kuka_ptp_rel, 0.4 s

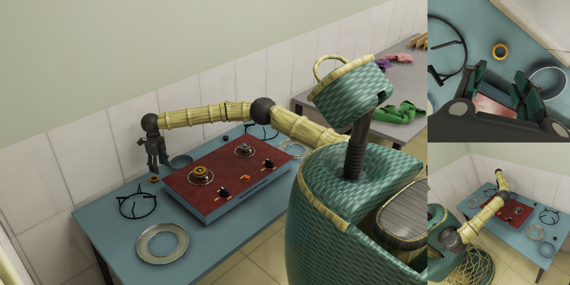R joints 93 2 81 57 -82 -85 34, 892 170 100, -1 0 -100, 37 -93 0, 58. Torso joints 602. Base. Camera -328 694 1080, 68 -47 -56, -60 -80 -6

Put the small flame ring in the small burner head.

PTP_REL {A1 -2.54, A2 -5.51, A3 -1.28, A4 -10.98, A5 0.30, A6 1.04, A7 -5.40}
SET_torso({t1 -2.1})
